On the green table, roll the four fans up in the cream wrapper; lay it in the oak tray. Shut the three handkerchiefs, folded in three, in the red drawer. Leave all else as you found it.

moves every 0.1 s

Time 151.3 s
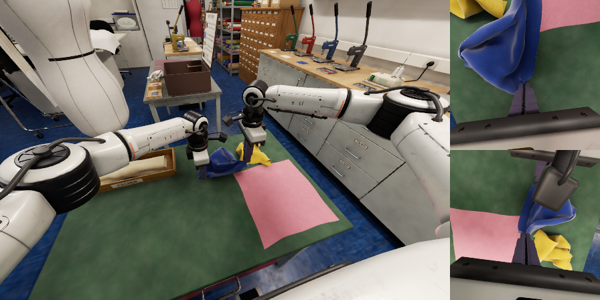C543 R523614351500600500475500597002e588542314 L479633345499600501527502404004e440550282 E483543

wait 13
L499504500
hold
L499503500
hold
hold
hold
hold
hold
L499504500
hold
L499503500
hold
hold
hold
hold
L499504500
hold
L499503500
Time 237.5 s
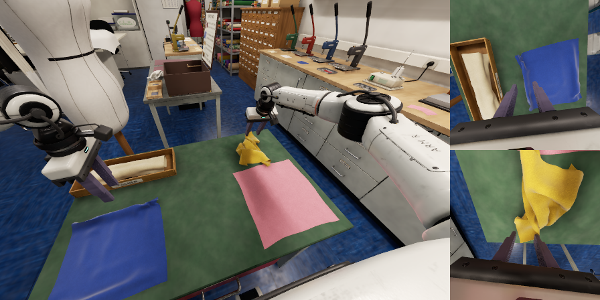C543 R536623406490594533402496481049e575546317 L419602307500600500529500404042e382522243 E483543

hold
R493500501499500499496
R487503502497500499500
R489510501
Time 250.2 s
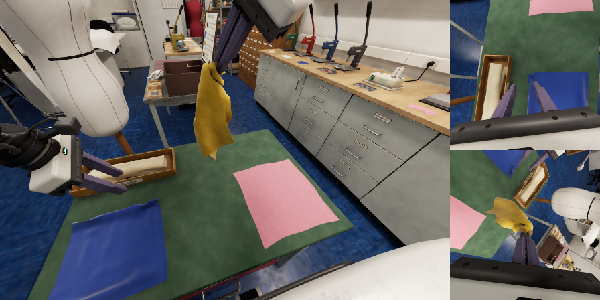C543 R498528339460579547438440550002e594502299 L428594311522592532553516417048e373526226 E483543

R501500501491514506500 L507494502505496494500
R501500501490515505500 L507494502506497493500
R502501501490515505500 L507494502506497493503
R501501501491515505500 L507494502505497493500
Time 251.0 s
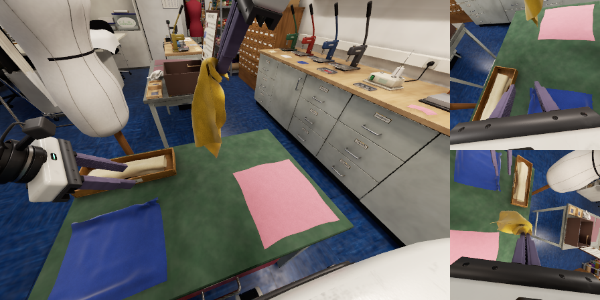C543 R499529340467586539479453586002e590499299 L435589313535580548564517425052e371531216 E483543

R501500501491516505500 L507494502505498493500
R502501501491516504500 L507494503505498493500
R502501501492516504500 L507494503504499492500
R501501501492516504500 L508494502504499492503
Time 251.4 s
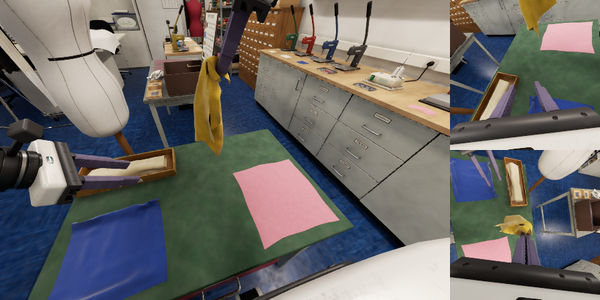C543 R500529341470589535504465593002e587497299 L438587314542572555568515428052e370534212 E483543

R501501501492515503500 L507494502504499493500
R501500501492515503500 L507495502504500493500
R501500501493516503500 L507495502504500493500
R502500501493516503500 L507494502504500493500
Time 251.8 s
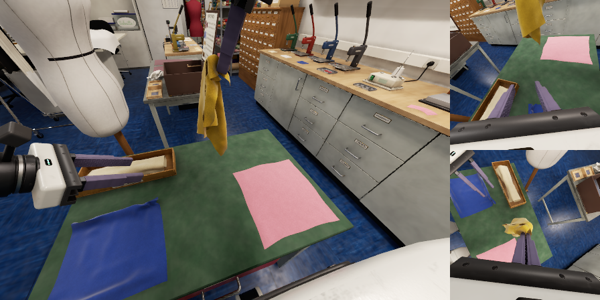C543 R500529341474591531528477593002e584496299 L441584315549564559570512429055e369536210 E483543

R502501501493515503500 L507494501504500493500
R501501501493514502500 L506494502503500494500
R501501501494514502500 L506495502503500494500
R501500501494514502500 L506495502503501494503
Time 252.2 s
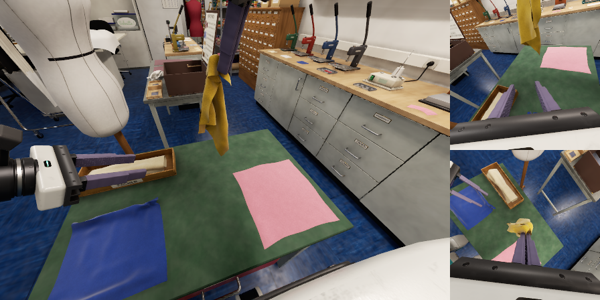C543 R501530342477594527549488586002e582495300 L444582316555555563571509430055e369538208 E483543

R501500501494514502500e495495498 L506495501503501494500
R501500501495513502500 L505495502503501494500
R501500501495513501500 L505496502502501495500
R502501501495513501500 L505496502502501495500
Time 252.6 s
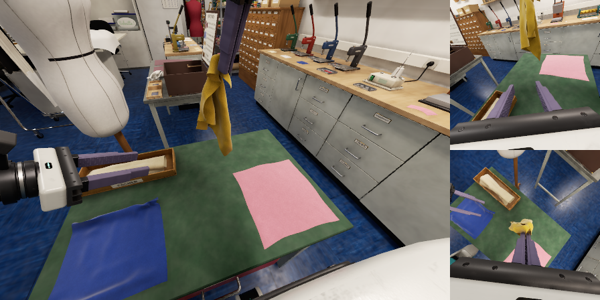C543 R501530342479595523564495576002e579494299 L446580316560548564570506429058e369540208 E483543

R501501501495512501500 L505496501502501495500
R501500500496511501500 L505496501502501495500
R501500500496510501500 L504496502502501496500
R501500501496510501500 L504497502502501496500
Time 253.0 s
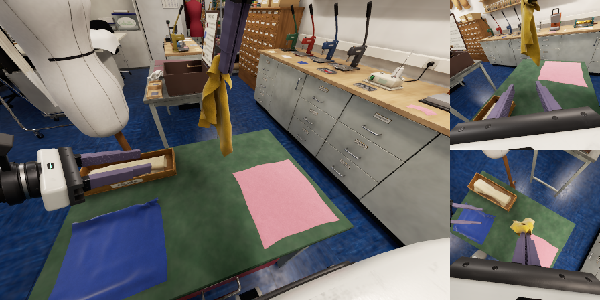C543 R502530342482596520578502562002e578493299 L448578317565541564569503428058e369541208 E483543

R501501501497509500500 L504497501502501496500
R500501500497508500500 L503497501501501497500
R500500500497508500500 L503497501501501498500
R501500501498507500500 L503498501501502498500
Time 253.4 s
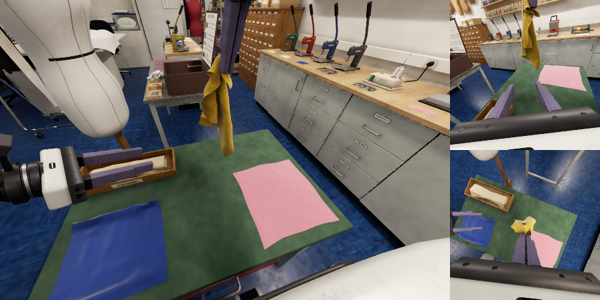C543 R502530342484597517586505551002e575492299 L450577318568537564568501427058e369543208 E483543

R501500501498506500500 L503498501501501497500
R500500500498505501500
R500500500 L501499500500501499500
R501500500500501500500
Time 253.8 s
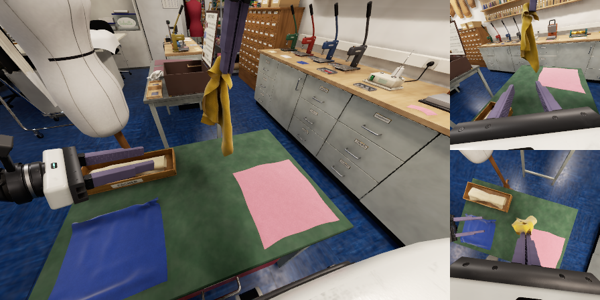C543 R502530343484598516589507545002e575492299 L451576318570534563567500426058e369544209 E483543

hold
R500500500
hold
hold
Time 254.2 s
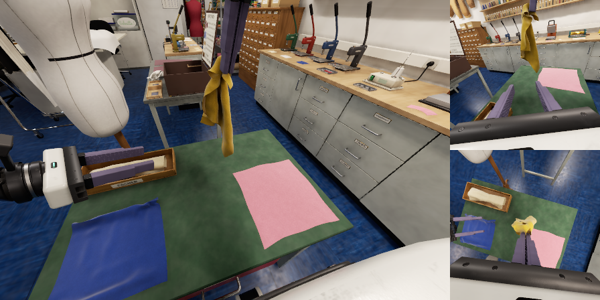C543 R502530343485598516589507544002e575492299 L451576318570534563567499426058e369544209 E483543

hold
hold
hold
hold
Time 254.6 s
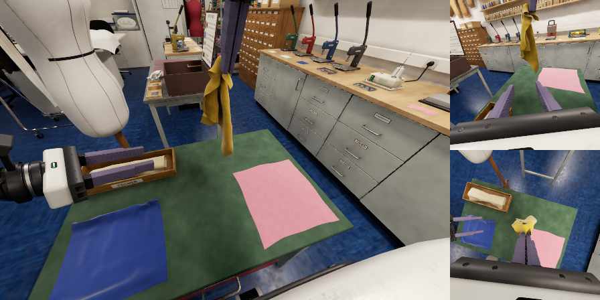C543 R502530343485598516589507545002e575492299 L451576318570534563567499426058e369544209 E483543

hold
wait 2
L508498508501503500500
L516495518501506499494
L523493525501508498500
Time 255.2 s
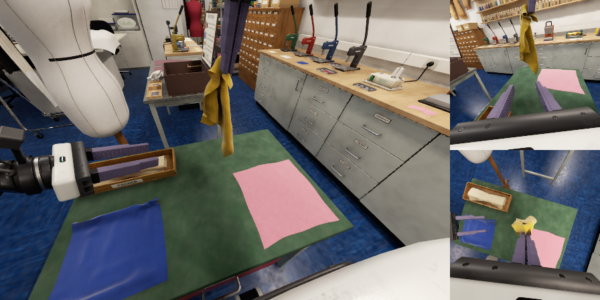C543 R502530343485598516589507545002e575492300 L453575320572534561564500424058e370545215 E483543

L527492528502509497489
L529491530502509496500
L529490532502509496495
L528490531503509496500
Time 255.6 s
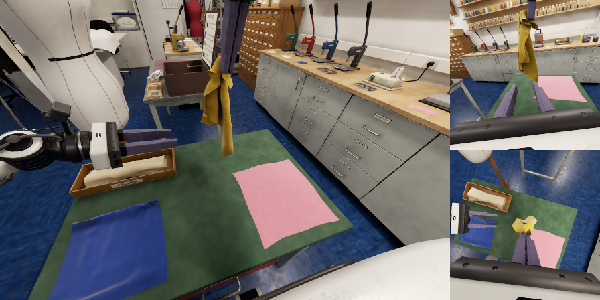C543 R502530343485598516589507545002e575492299 L465572333581529551553499415043e376550235 E483543

L525491527503507496500
L520494522502505496500
L515495517502503497500
L508498509
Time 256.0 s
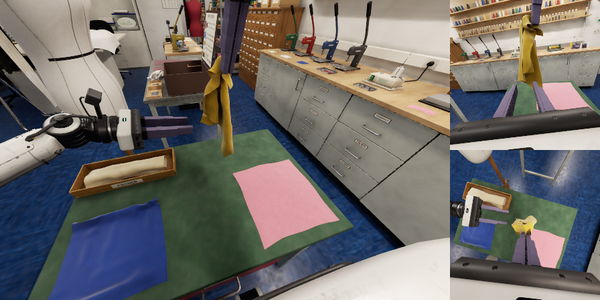C543 R502530343485598516589507545002e575492299 L476568345588521542543499410042e384555249 E483543

L502499503501500500497
L500499500
hold
hold
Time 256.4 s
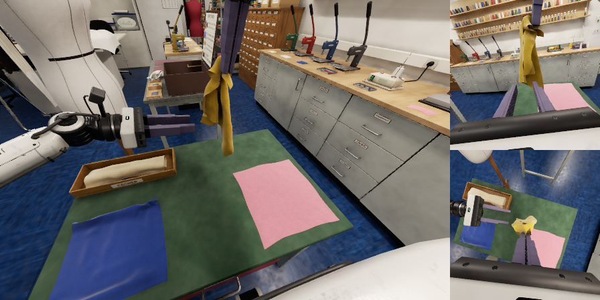C543 R502530343485598516589507545002e575492299 L477568346588521542543500410042e385555249 E483543

hold
hold
hold
L507502504
L516504508
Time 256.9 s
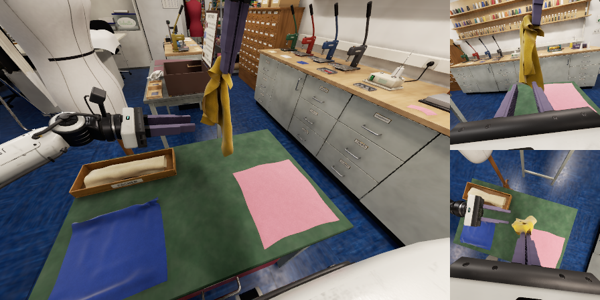C543 R502530343485598516589507545002e575492299 L478568346588521542543500410039e385555250 E483543

L522505510
L523505511
L520505510
L515504508
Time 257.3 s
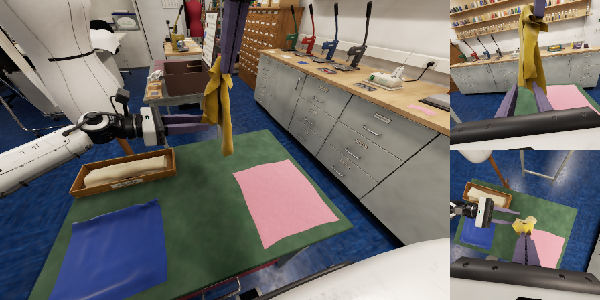C543 R502530343485598516589507545002e575492299 L487570351588521542543500409039e391556257 E483543

L508503504
hold
hold
hold
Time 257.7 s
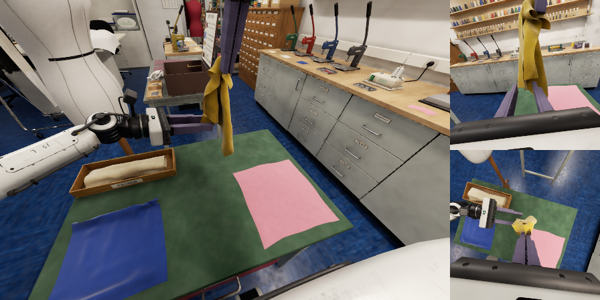C543 R502530343485598516589507545002e575492299 L490571352588521542543500410039e392556258 E483543

L500500500500500500461
hold
hold
hold
hold
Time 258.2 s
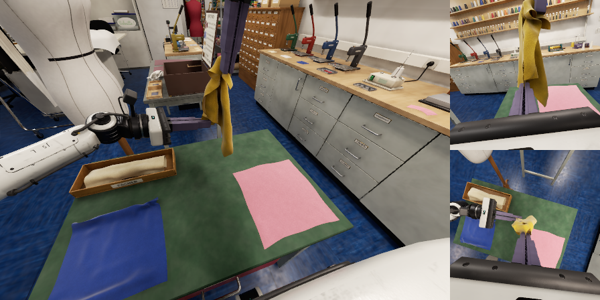C543 R502530343485598516589507545002e575492299 L489571352588521542543500410002e392556258 E483543

hold
hold
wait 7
R500500500501496500500 L496497497500500501500
R501501500501491499500 L492495494500500502500
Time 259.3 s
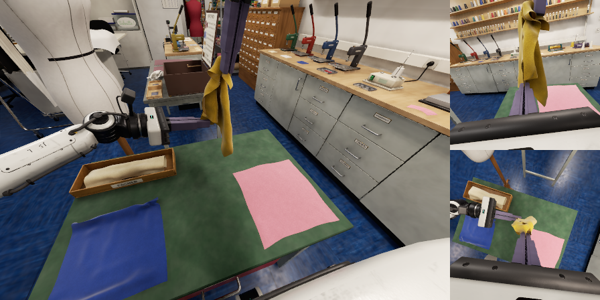C543 R503531343484597516587506549002e575492299 L488570351588522542543501410002e392556258 E483543

R501501500501488499500 L488494493500500504500
R501501500502487499500 L487494492500500505500
R501501500503485499500 L485493491500500505500
R501501500502484498500 L485492490499500505500
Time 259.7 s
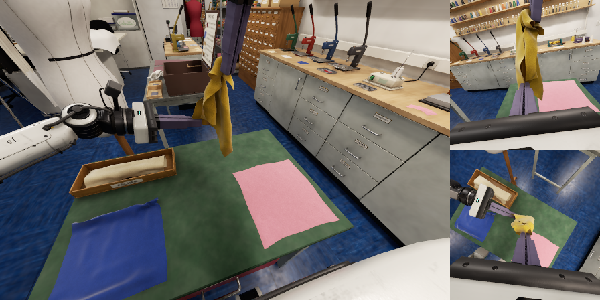C543 R503531343483597516575503566002e576494300 L482567347586528542543504410002e387550254 E483543

R501502499502483498500 L484492489499500506500
R501502499503483499500e505502500 L484491489500500507500
R502502500503483499500 L484490489500500507500
R502501500503483499500 L485489489499501507500
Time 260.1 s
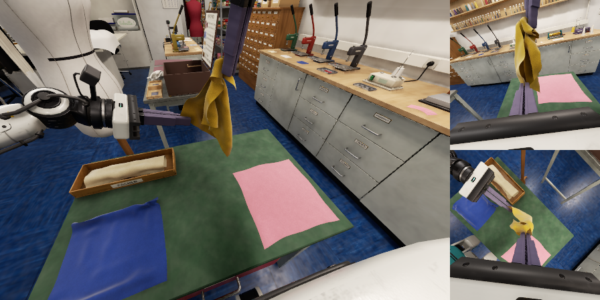C543 R503532342481597515558499582002e578495301 L476563343583536543543507410002e383541249 E483543

R501502500503483498500 L487490490499501507500
R500502499503483499500 L488488491499501507500
R500502499502483499500 L489486490499501507500
R501502499502483499500 L490483490499501508500
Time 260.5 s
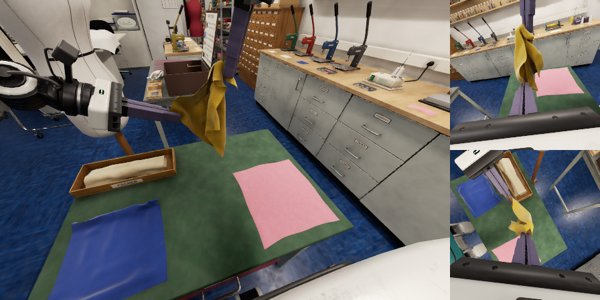C543 R504533342479597513531494595002e579497302 L470557338579546541541510409002e381534245 E483543

R500502499502483499500 L490480490498501509500e501474494
R500503498502482500500 L491478489498502509500e503473495
R501503498502482500500 L492476489498502509500
R501503499503482500500 L492475489498502510500
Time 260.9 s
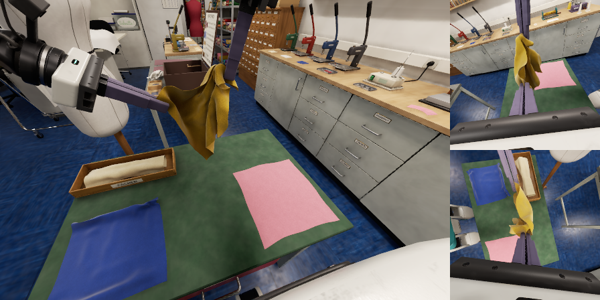C543 R504534341476596511504490599002e581500304 L466547333572558538537513408002e382522242 E483543

R500503499502483500500 L491475490498502510500
R500502498502484500500 L492476490498503509500
R501502499502485501500 L494478491498503508500
R501502499502487501500 L495480492498502507500
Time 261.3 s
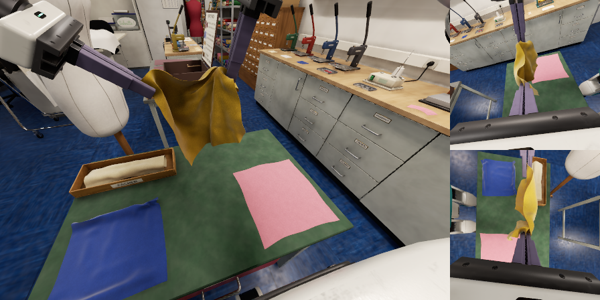C543 R504535341473596508480486597002e583503305 L462536329565568533532515406002e385513242 E483543

R500502499501489500500e502501500 L496484494498502506500
R500501499501492500500 L496488496498502504500
R499500499501496500500 L498494498499501502500
R500500500 L499499499
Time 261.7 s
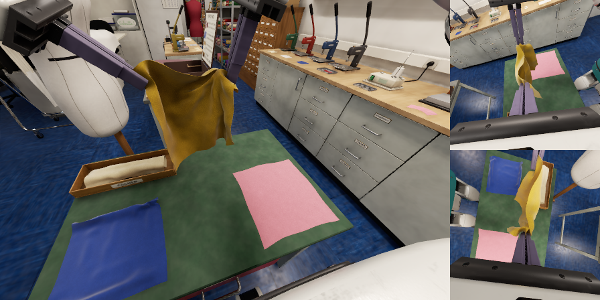C543 R504535341472596507471485594002e583503305 L461532327562572530529514405002e388509243 E483543

R500500500
hold
hold
hold
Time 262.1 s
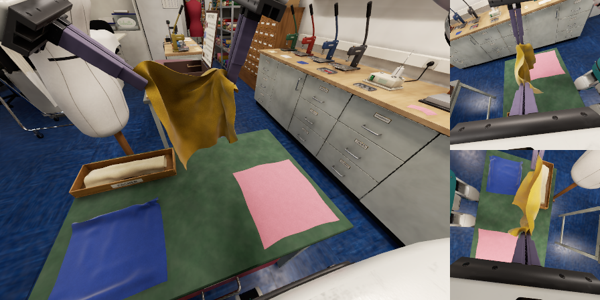C543 R504535341472596507471485594002e583503305 L461532327562572530529514406002e388509243 E483543

hold
hold
hold
hold
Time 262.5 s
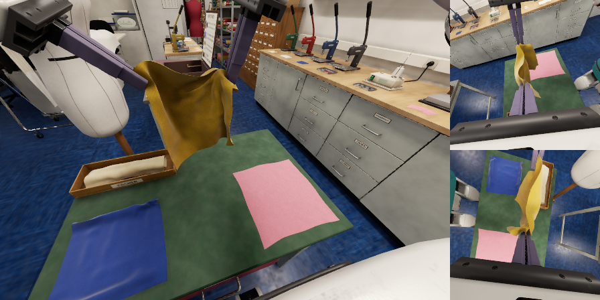C543 R504535341472596507471485594002e583503305 L461532327562572530529514406002e388509243 E483543

hold
hold
hold
hold
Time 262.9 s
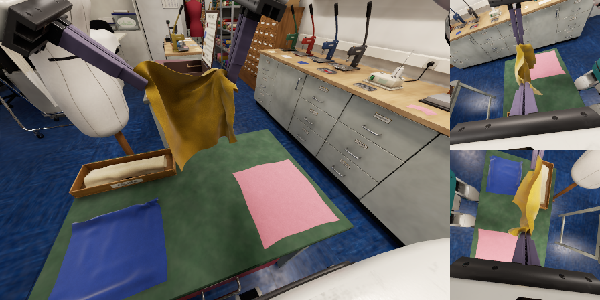C543 R504535341472596507471485594002e583503305 L461532327562572530529514406002e388509243 E483543

hold
hold
hold
hold
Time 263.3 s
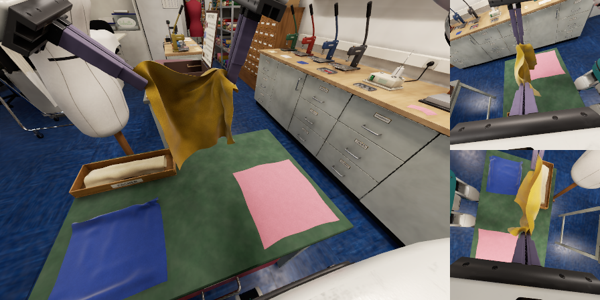C543 R504535341472596507471485594002e583503305 L461532327562572530529514406002e388509243 E483543

hold
hold
hold
hold
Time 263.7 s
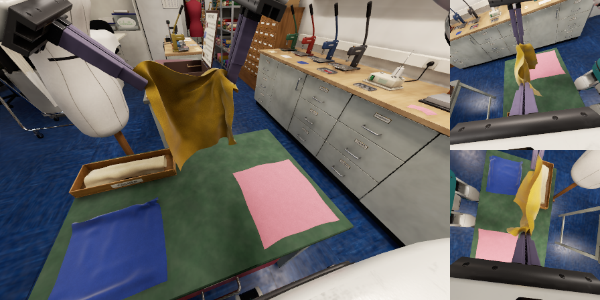C543 R504535341472596507471485594002e583503305 L461532327562572530529514406002e388509243 E483543

hold
hold
hold
hold
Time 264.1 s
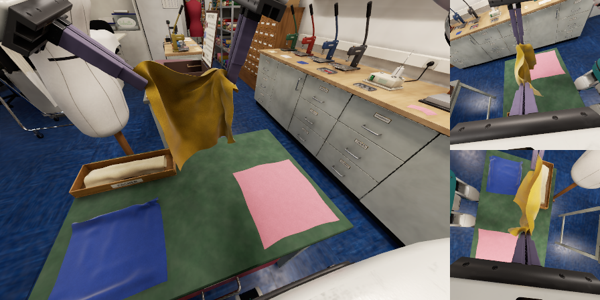C543 R504535341472596507471485594002e583503305 L461532327562572530529514406002e388509243 E483543

hold
hold
hold
hold
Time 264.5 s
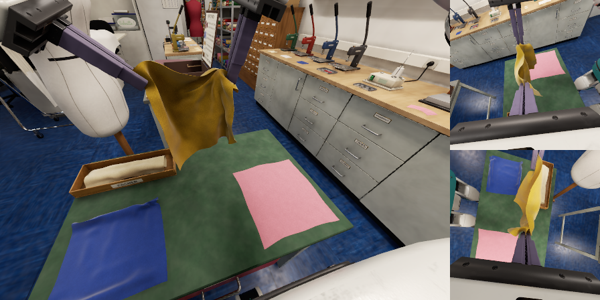C543 R504535341472596507471485594002e583503305 L461532327562572530529514406002e388509243 E483543

hold
hold
hold
hold
R499506500498499504500 L501499500500500503500
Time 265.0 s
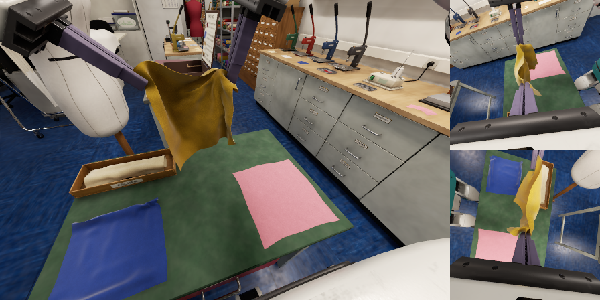C543 R504535341472596507471485594002e583503305 L461532327562572530529514406002e388509243 E483543

R497513499497498508500 L501498501499499505500
R497518499497498511500 L502498501498499506500
R496520499496498513500 L502498501498499507500
R495522499495498515500 L502498501498499508500
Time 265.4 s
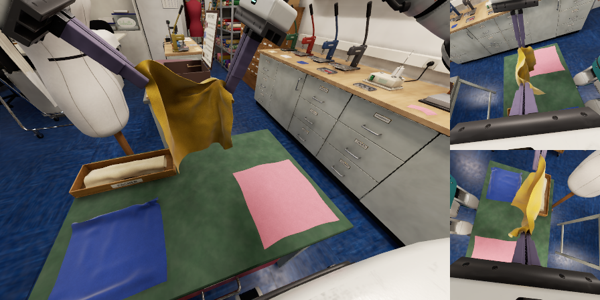C543 R503541340460592502470485594002e591512306 L461532327556577530529515406002e391505245 E483543

R495523498495497515500 L503498501497499509500
R495522498496497515500 L503498501497499509500
R493521498495498515500 L501497500498498508500
R491520497495498515500 L501497500498498508500
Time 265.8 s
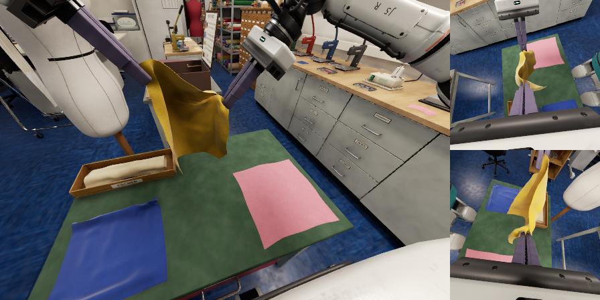C543 R500552339438578493470485594002e601524306 L463530328544586527529515406002e398499248 E483543

R489519496496497515500 L501497500498499508500
R486519496496497515500 L501498501498499508500
R483519495495498515500 L501498501498499508500
R482518494495498515500e506522498 L501498500498499507500
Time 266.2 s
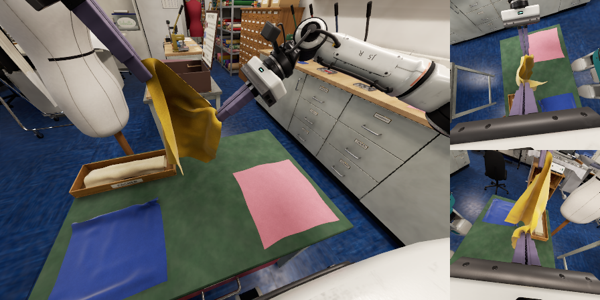C543 R494561337423562485470485594002e606536305 L463529328533591525529515406002e405495250 E483543

R483516494496498514500e503520499 L501498500498499506500
R485513496496498512500e501518500 L501498500498499506500
R489510497497499509500 L500499501499499505500
R494505499
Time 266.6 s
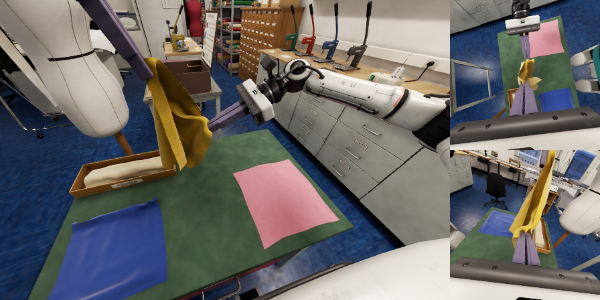C543 R488567335414547480470485594002e606543305 L464529328525594522529515406002e411492252 E483543

R498502499500500501500
hold
hold
hold
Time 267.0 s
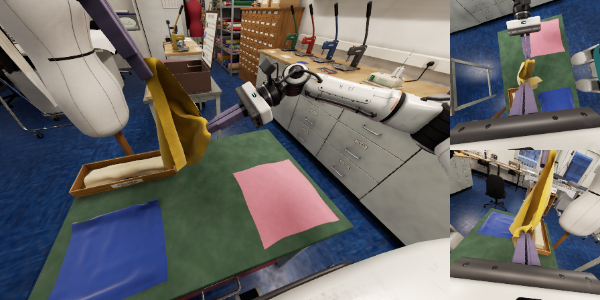C543 R487568335413545480471485594002e606544305 L463529328524594523529515406002e411492252 E483543

R500500500500500500534
hold
hold
hold
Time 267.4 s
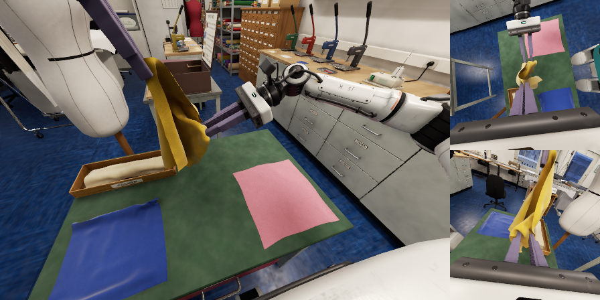C543 R487567335413545480471485594031e606544305 L463529328524594523529515406002e411492252 E483543

hold
hold
hold
hold
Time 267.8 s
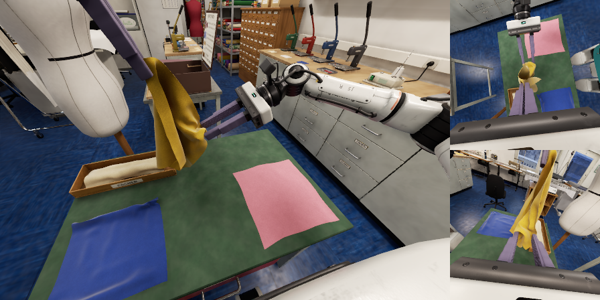C543 R487568335413545480471485594036e606544305 L463529328524594523529515406002e411492252 E483543

hold
hold
hold
R510501502500500501500
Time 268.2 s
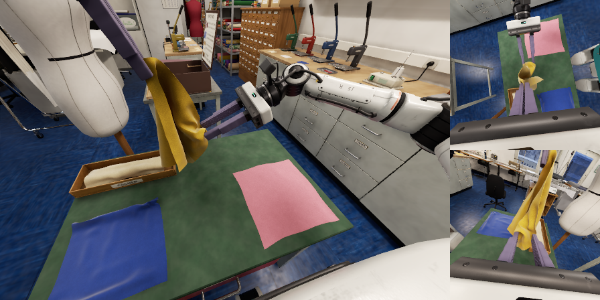C543 R487568335413545480471485594036e606544305 L463529328524594523529515406002e411492252 E483543

R520502504499499502504
R527502505499499503500
R530503506499499504507
R531504506499499504500
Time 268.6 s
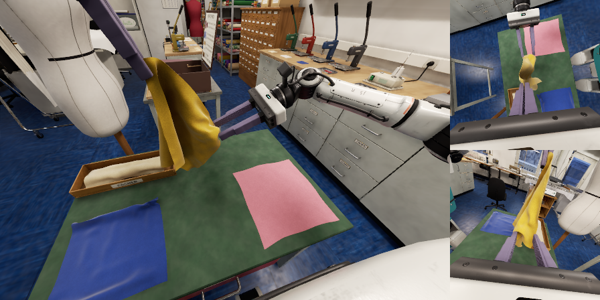C543 R498568337411541479470485594043e612547300 L463529328524594523529515406002e411492252 E483543

R530504505498499504500
R526503504
R519502504499500502500
R510500502
